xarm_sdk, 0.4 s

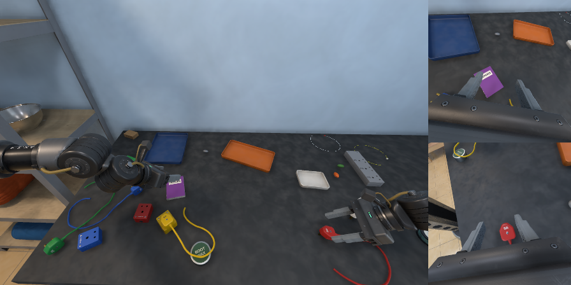R 392 -360 886, 12 65 -75, 98 -19 -1, 64. L 531 184 951, 62 -34 -71, -47 -88 1, 70. Base. Camera 135 3 1431, 77 3 -64, 4 -100 0
right.set_servo_cartesian([392.1, -360.1, 886.4, -179.6, -41.3, 79.0])
right.set_gripper_position(492)
left.set_servo_cartesian([531.2, 183.8, 951.2, 178.8, -45.1, -27.5])
left.set_gripper_position(544)
base.move(0.0, 0.0, 0.0)

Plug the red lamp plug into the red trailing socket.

right.set_servo_cartesian([392.5, -421.1, 884.5, -180.3, -42.8, 83.0])
left.set_servo_cartesian([532.1, 183.2, 951.4, 180.0, -45.8, -28.6])
